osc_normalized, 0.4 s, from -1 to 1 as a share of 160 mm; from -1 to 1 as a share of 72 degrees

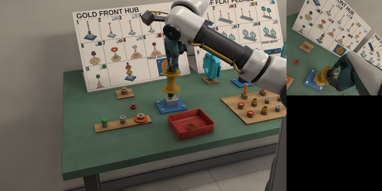R 456 -432 142, 0 0 -100, 63 -78 0, 12, tips 15 28 124, 16 64 125, 7 45 63, -10 43 56, -22 41 51. Base. Camera 164 245 458, 44 -75 -50, -87 -49 -4

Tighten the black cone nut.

[-0.003, 0.005, 0.002, -0.005, 0.000, 0.632, 0.73, -0.003, -0.014, 0.001, 0.000, 0.011, 0.000, 0.000, -0.013, 0.044, 0.001, -0.008, 0.026, 0.003, -0.011, 0.031, 0.000, 0.000, 0.000]
